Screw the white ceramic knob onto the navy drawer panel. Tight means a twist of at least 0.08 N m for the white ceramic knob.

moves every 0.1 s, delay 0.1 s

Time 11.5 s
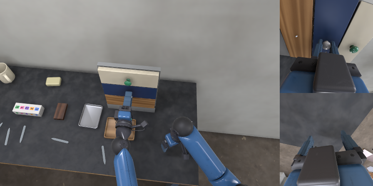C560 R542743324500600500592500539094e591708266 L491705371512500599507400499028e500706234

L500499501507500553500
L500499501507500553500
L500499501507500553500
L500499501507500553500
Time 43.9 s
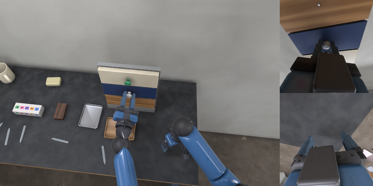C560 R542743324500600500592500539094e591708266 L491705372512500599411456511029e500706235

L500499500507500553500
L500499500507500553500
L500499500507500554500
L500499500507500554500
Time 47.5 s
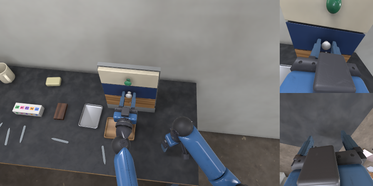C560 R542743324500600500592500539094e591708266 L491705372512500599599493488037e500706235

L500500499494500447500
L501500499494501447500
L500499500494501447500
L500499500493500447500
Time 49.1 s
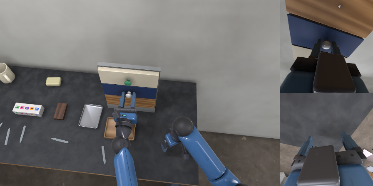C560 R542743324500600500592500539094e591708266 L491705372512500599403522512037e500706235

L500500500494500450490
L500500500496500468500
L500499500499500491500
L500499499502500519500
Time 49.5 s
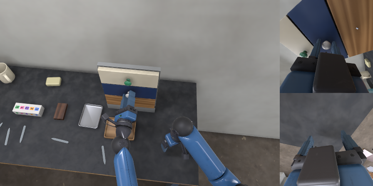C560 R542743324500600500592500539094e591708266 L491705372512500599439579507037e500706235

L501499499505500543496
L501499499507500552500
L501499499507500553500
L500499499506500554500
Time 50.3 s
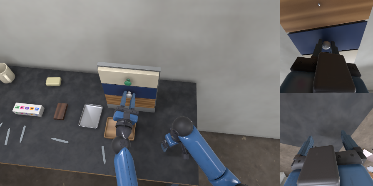C560 R542743325500600500592500539094e591708266 L491705372512500599406466511029e500706235

L500499499506500554500
L500499499506500553500
L500499499507500553500
L500499499507500554500
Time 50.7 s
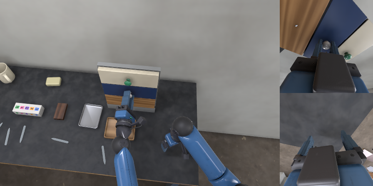C560 R542743325500600500592500539094e591708266 L491705372512500599471404504029e500706235

L500498499507500554500
L500498499507500553500
L500498499507500553500
L500498499507500554500
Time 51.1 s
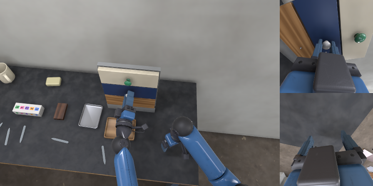C560 R542743325500600500592500539094e591708266 L491705372512500599542409495029e500706235

L500498499507500554500
L500498499507500553500
L500498499507500553500
L500498499507501554500
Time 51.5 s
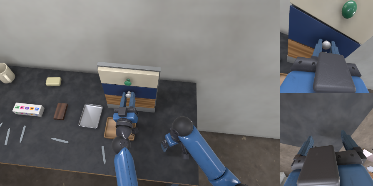C560 R542743325500600500592500539094e591708266 L491705372511500599597480489029e500706235

L500498499506500554500
L500498499506500554500
L500498499507500553500
L501498499507500553500
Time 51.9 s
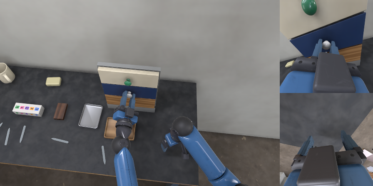C560 R542743325500600500592500539094e591708266 L491705372512500599580559490029e500706235

L501498499507500554500
L501498499507500554500
L501498499506500549500
L501498499504500530500
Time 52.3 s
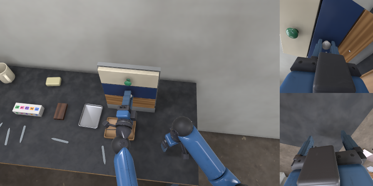C560 R542743325500600500592500539094e591708266 L491705372512500599510599499029e500706235

L501499499502500511500
hold
hold
L501499499500501498514
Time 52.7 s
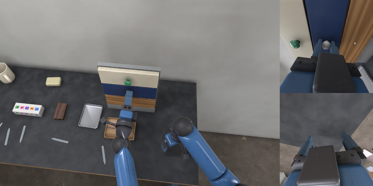C560 R542743325500600500592500539094e591708266 L491705372512500599483599502029e500706235

L501499499500501493508
L501499499498500475500
L501499499495500456500
L500499500494500448500
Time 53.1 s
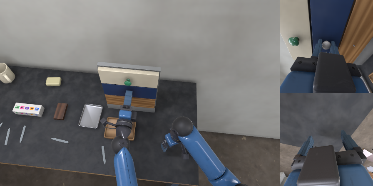C560 R542743324500600500592500539094e591708266 L491705372512500599501600500036e500706235

L500499500494500447500
L500500500493500447500
L500500500493500447500
L500499500494500447500
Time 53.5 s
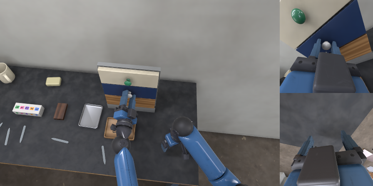C560 R542743324500600500592500539094e591708266 L491705372512500599573568491037e500706235

L500499500494500447500
L500500500494500447500
L500500499494500447500
L500500499494501447500
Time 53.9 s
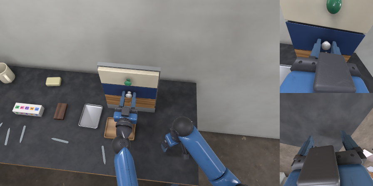C560 R542743324500600500592500539094e591708266 L491705372512500599599492488037e500706235

L500499500494501447500
L500499500494500448500
L500500500493500448500
L500500500493500447500
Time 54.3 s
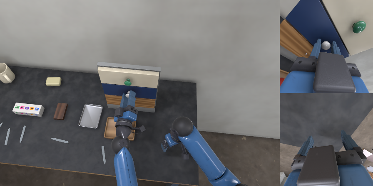C560 R542743324500600500592500539094e591708266 L491705372512499599562422492037e500706235

L500499500494500446500
L500499500494500447500
L500500500494500447500
L500499500494500447500
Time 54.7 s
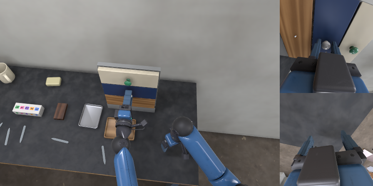C560 R542743324500600500592500539094e591708266 L491705372512500599485401502037e500706235

L500500499494500447500
L500499499494500447500
L500500500494500447500
L501500500494500447500
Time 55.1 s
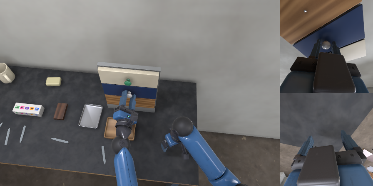C560 R542743324500600500592500539094e591708266 L491705372512500599418444510037e500706235

L501500500493500447500
L500499500493501447500
L500499500494500447500
L500500500494500448500
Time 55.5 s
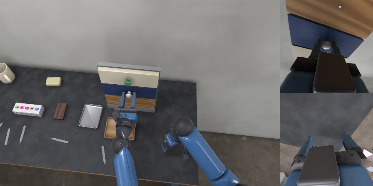C560 R542743324500600500592500539094e591708266 L491705372512500599403523512037e500706235

L500500499494500451490
L500499500496500468500
L500500500499500490500
L500500500502500519500
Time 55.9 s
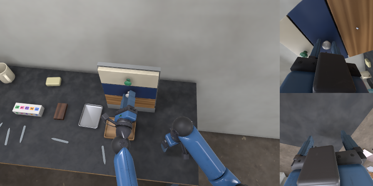C560 R542743324500600500592500539094e591708266 L491705372512500599439579508037e500706235

L500500500505500543500
L500498500507500552496
L500498500507500553500
L500498500507500554500
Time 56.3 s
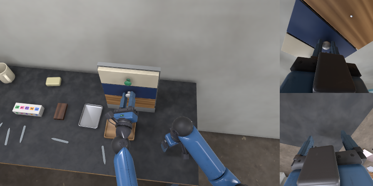C560 R542743324500600500592500539094e591708266 L491705372512500599408538511029e500706235

L500498500507500554500
L500498500507500553500
L500498500507500553500
L500498499507500554500
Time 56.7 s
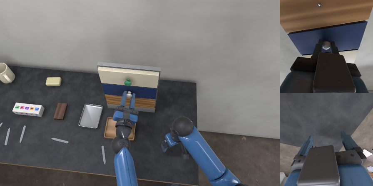C560 R542743324500600500592500539094e591708266 L491705372512500599410457511029e500706235

L500498499507500554500
L500498499507500553500
L500498499507500553500
L500498500507500554500
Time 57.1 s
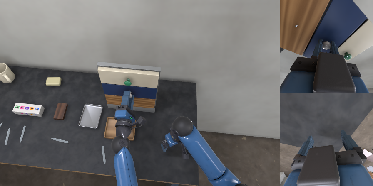C560 R542743325500600500592500539094e591708266 L491705372512500599471404504029e500706235

L500498499507500554500
L500498499507500553500
L500498499507500553500
L500498499507500554500
